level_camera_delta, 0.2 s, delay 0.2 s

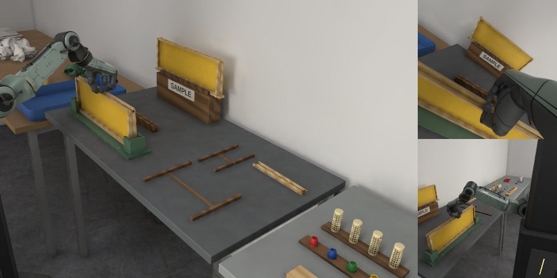R -386 612 1562, 3 100 4, 81 -5 58, 0, tips 22 44 129, 25 67 131, 8 54 76, -14 52 67. Base. Camera 779, 2 46 89, 100 -4 0

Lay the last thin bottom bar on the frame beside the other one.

R493467494500500500504t500494500i499507500m500499505r500498505 B500500500
